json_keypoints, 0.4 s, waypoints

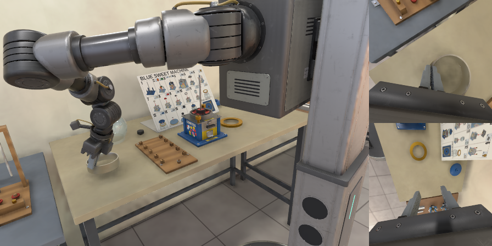R 425 -400 382, 19 -8 -98, 98 1 19, 51. L 501 418 65, 38 24 -89, 53 -85 0, 4. Base. Camera -277 669 497, 69 -62 -37, -68 -73 -7
{"right": {"points": [402.1, -390.5, 499.2, 390.6, -400.8, 375.1, 460.1, -400.1, 388.8]}, "left": {"points": [455.4, 389.2, 171.9, 507.5, 407.6, 64.7, 494.9, 427.9, 64.7]}, "base": [0.0, 0.0, 0.000]}

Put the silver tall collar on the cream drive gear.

{"right": {"points": [401.7, -391.3, 499.2, 390.3, -401.4, 375.0, 459.8, -400.7, 388.8]}, "left": {"points": [452.4, 304.6, 284.7, 507.4, 308.7, 177.6, 502.3, 328.0, 177.6]}, "base": [-0.1, 0.0, 0.000]}
